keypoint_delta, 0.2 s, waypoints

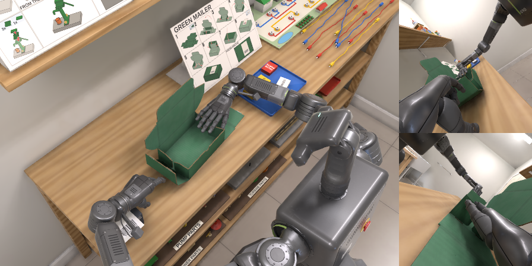R 77 1208 903, -33 81 -49, -38 -59 -71, 30, tips 56 104 74, 26 144 96, 4 154 102, -17 145 97, -40 124 82. L -120 1118 587, 30 87 39, -53 50 -69, 49, tips 15 -3 124, 15 -91 126, 6 -44 74, -10 -41 66, -21 -39 60. Base. Camera 2018, 1 81 59, 100 -2 0

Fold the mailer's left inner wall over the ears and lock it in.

R500510498503499499505507505i504492508m500500500r500501500l500496506 L500500501502498502497503496t500500500i500500500m500500500r500500499l500500500 B500500500
